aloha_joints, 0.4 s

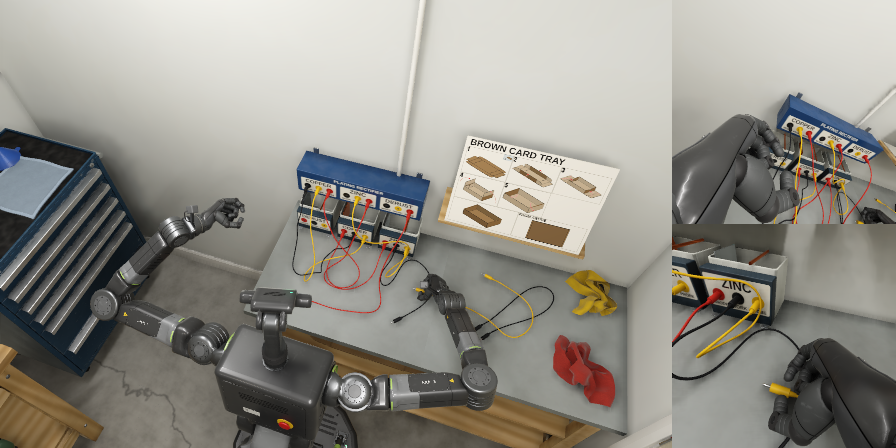R joints 113 73 -120 99 -81 28 -146, 546 -319 20, 3 50 -87, 100 -6 0, 9, tips 17 29 106, 18 64 108, 6 43 74, -10 40 66, -22 39 59. L joints 146 89 -96 123 103 -54 87, 426 259 372, 30 -85 -42, -94 -34 0, 10, tips 17 -29 106, 18 -65 108, 6 -43 74, -10 -40 66, -21 -39 59. Torso joints 196. Base. Camera -363 -320 1602, 56 20 -81, 32 -95 -1
[2.553, 1.547, -1.677, 2.147, 1.800, -0.948, 1.511, 0.10, 0.017, -0.029, 0.106, 0.018, -0.065, 0.108, 0.006, -0.043, 0.074, -0.010, -0.040, 0.066, -0.021, -0.039, 0.059, 1.969, 1.266, -2.093, 1.736, -1.409, 0.484, -2.550, 0.10, 0.017, 0.029, 0.106, 0.018, 0.064, 0.108, 0.006, 0.043, 0.074, -0.010, 0.040, 0.066, -0.022, 0.039, 0.059, 0.196, 0.000, 0.000, 0.000]

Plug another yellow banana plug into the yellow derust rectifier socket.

[2.553, 1.547, -1.677, 2.147, 1.800, -0.948, 1.511, 0.10, 0.018, -0.029, 0.106, 0.017, -0.065, 0.108, 0.006, -0.043, 0.075, -0.010, -0.040, 0.066, -0.021, -0.039, 0.060, 1.905, 1.235, -2.093, 1.696, -1.396, 0.424, -2.576, 0.10, 0.017, 0.029, 0.106, 0.018, 0.065, 0.108, 0.006, 0.044, 0.074, -0.010, 0.040, 0.066, -0.022, 0.039, 0.059, 0.196, 0.000, 0.000, 0.000]
